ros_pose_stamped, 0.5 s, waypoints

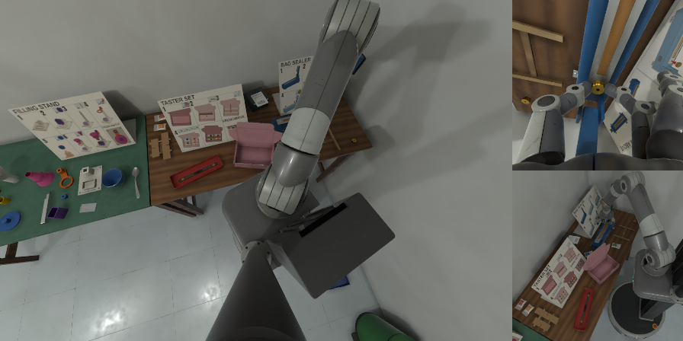R 408 -520 103, -1 -21 -98, 100 -4 0, 20, tips 0 -22 175, 30 105 171, 0 21 177, -30 106 171. Camera -12 128 914, 31 -18 -93, -51 -86 0
pose: {position: {x: 0.4083, y: -0.5202, z: 0.1029}, orientation: {x: 0.718, y: 0.688, z: -0.076, w: 0.072}}
gripper: {position: 0.0198}
thumb: {thumb_x: 0.0000, thumb_y: -0.0221, thumb_z: 0.1749}
index: {index_x: 0.0303, index_y: 0.1049, index_z: 0.1710}
middle: {middle_x: 0.0000, middle_y: 0.0209, middle_z: 0.1771}
ring: {ring_x: -0.0303, ring_y: 0.1061, ring_z: 0.1705}

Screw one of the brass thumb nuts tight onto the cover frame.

pose: {position: {x: 0.4096, y: -0.5221, z: 0.1041}, orientation: {x: 0.943, y: 0.315, z: -0.099, w: 0.033}}
gripper: {position: 0.0061}
thumb: {thumb_x: 0.0000, thumb_y: -0.0213, thumb_z: 0.1750}
index: {index_x: 0.0303, index_y: 0.1022, index_z: 0.1727}
middle: {middle_x: 0.0000, middle_y: 0.0187, middle_z: 0.1772}
ring: {ring_x: -0.0303, ring_y: 0.1033, ring_z: 0.1723}
